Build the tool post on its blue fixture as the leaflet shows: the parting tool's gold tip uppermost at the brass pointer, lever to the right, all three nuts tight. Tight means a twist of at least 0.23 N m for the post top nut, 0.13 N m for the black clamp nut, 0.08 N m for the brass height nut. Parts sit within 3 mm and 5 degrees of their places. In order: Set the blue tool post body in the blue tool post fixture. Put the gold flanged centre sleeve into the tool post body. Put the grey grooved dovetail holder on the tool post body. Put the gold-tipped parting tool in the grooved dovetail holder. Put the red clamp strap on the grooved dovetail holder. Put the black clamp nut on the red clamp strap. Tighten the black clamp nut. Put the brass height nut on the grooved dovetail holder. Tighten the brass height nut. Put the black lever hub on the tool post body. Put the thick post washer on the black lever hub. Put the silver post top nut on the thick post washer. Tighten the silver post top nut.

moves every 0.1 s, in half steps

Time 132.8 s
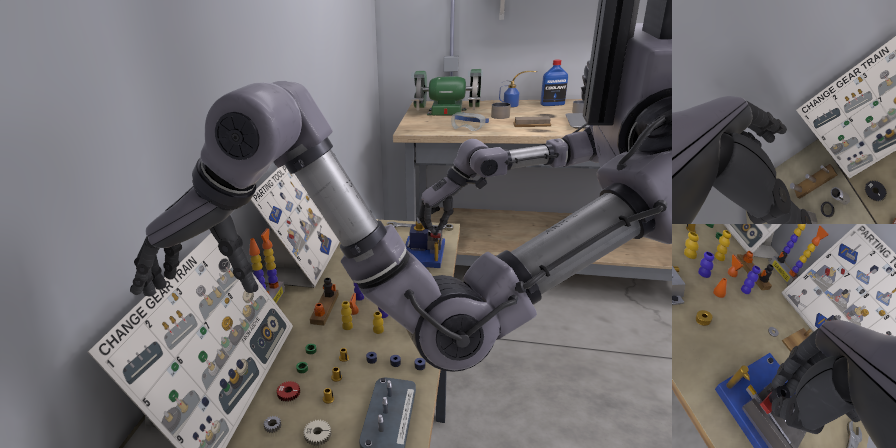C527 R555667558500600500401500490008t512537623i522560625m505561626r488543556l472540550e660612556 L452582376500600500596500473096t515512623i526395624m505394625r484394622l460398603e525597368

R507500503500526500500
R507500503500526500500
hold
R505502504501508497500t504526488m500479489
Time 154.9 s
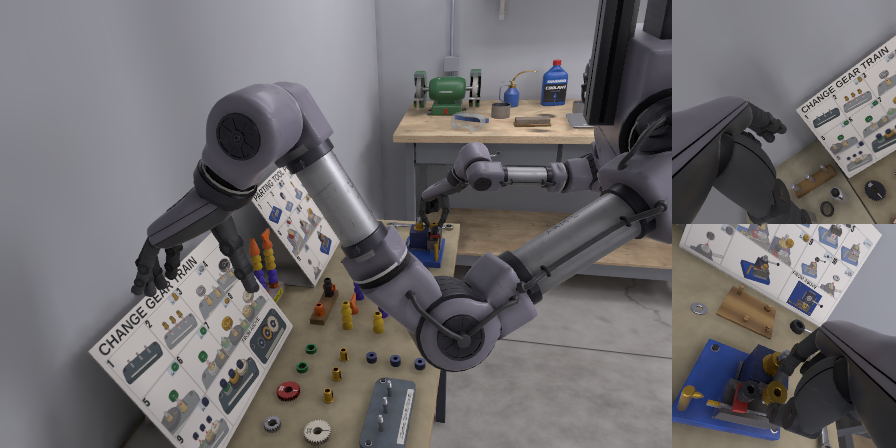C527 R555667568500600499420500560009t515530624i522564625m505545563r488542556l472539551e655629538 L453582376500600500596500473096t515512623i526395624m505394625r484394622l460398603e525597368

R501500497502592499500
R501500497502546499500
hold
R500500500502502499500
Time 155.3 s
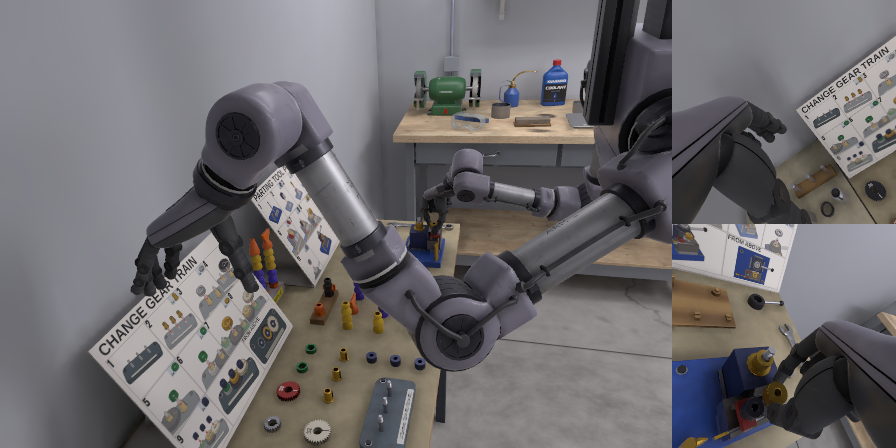C527 R555667567499600500451500587009t514530624i522564625m505545563r488542556l472539551e644639522 L453582376500600500596500473096t515512623i526395624m505394625r484394622l460398603e525597368

hold
hold
Rt502505499i500495499
R501500502500498500500t501500500i500499500
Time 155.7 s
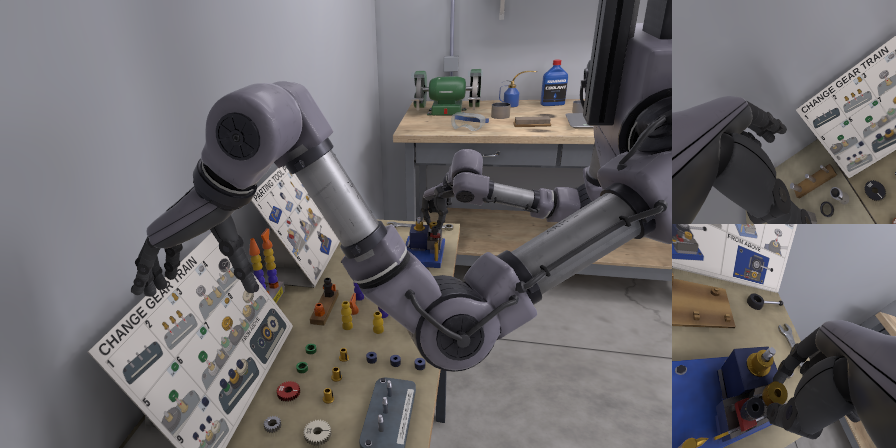C527 R555667567500600500451500587010t514530624i522564625m505545563r488542556l472539551e644639522 L453582376500600500596500473096t515512623i526395624m505394625r484394622l460398603e525597368

Rt500499500i500501500
R500500500500490500500
R498500501500452500500t500499500i500501500
R498500504500412500500i500501500
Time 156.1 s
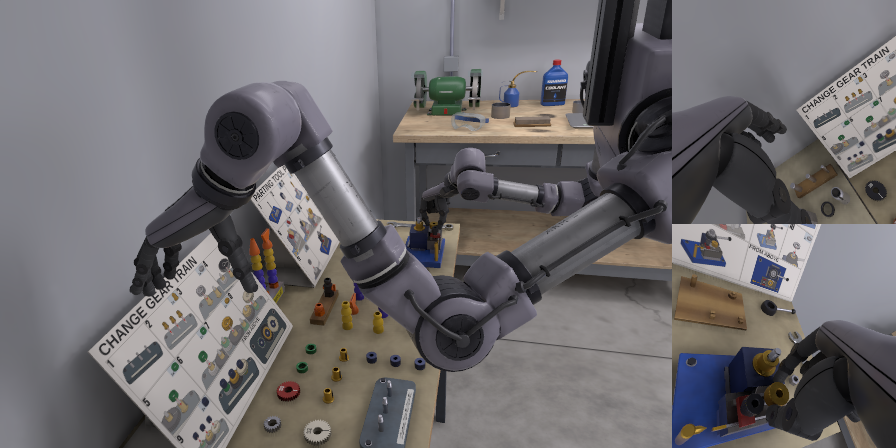C527 R555668567500600500439500579012t514528624i522566625m505545563r488542556l472539551e648637526 L452582376500600500596500473096t515512623i526395624m505394625r484394622l460398603e525597368

R500500504500390500500t500497500i500503500
R498498501498388501500
R496498498498388501500t500497500i500502500m500500502r500499501l500500501
R495498499498392501500i500502500
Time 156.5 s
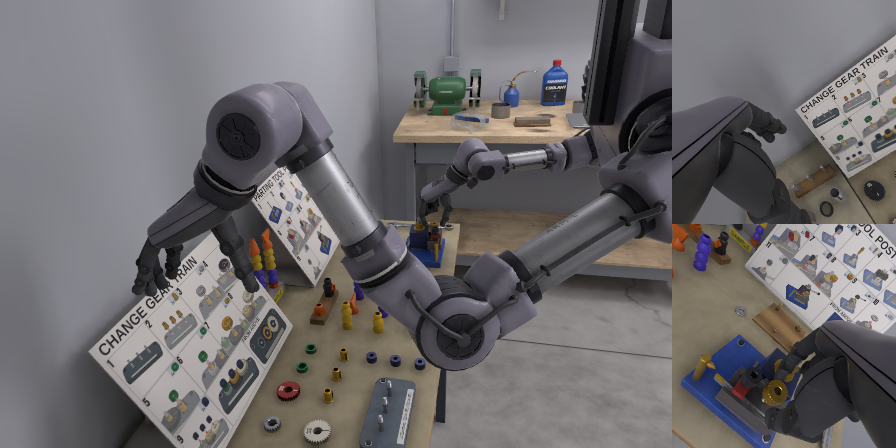C527 R555668568501600501400501503017t514525624i522568625m505545564r488541557l472539552e660614554 L453582376500600500596500473096t515512623i526395624m505394625r484394622l460398603e525597368

R496500500497398499500m500499503r500499503l500499503
R497498502497402499500m500499505r500499505l500499504
R496498498497420502500m500499507r500499506l500499505
R496496498497458502500r500500505l500499504
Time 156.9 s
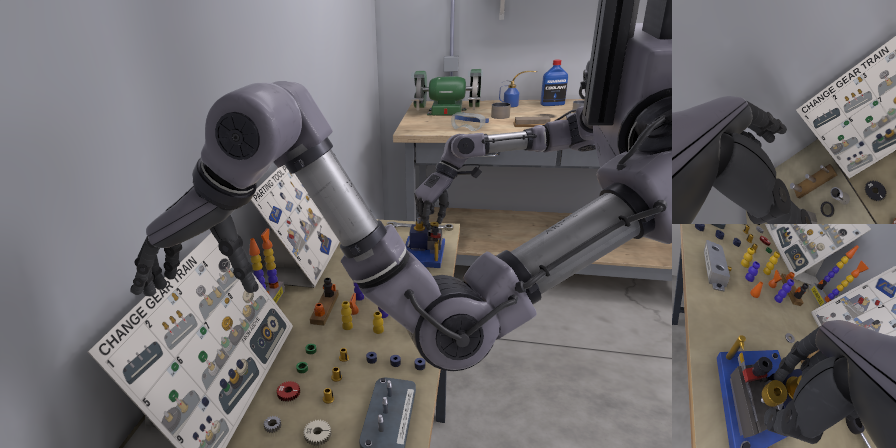C527 R554667568499600500416500445017t514524624i522568625m505543570r489540563l473538556e651606563 L453582376500600500596500473096t515512623i526395624m505394625r484394622l460398603e525597368

Ri500501500m500500504r500500503l500499503
Rr500500502l500500502
Rm500500502r500500502
R499500503496500505500t500496500i500503500l500500501
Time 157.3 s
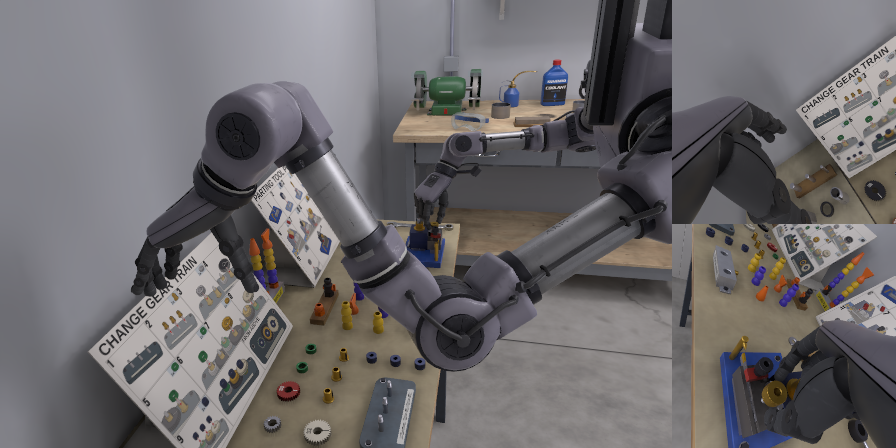C527 R554667568500600500417499444017t514524624i522569625m505543574r489540566l473538559e650607563 L453582376500600500596500473096t515512623i526395624m505394625r484394622l460398603e525597368

R497496507489500516500t501495500i501504500
R497494511482500525500
R497494514482500528500
R494494513480500529500
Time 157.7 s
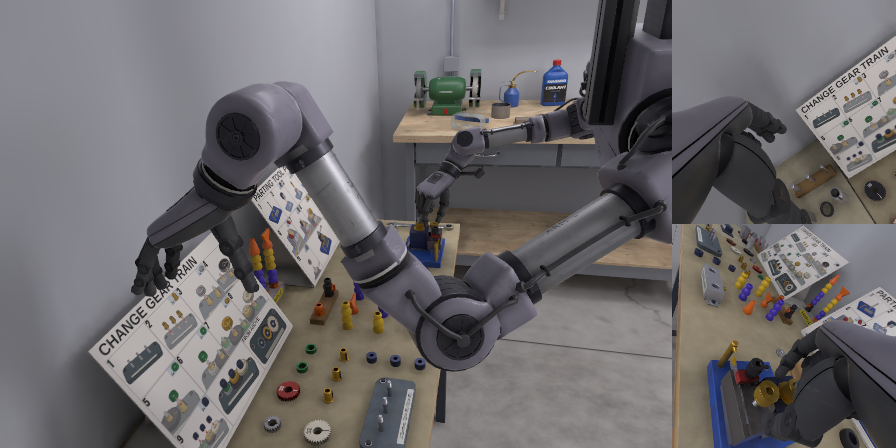C527 R553666569483598488419479445024t515519624i523573625m505543574r489540566l473537559e652600567 L453582376500600500596500473096t515512623i526395624m505394625r484394622l460398603e525597368

R493494511480502529500
R494494509482502528500
R494496506481500526500
R492496498483500522500
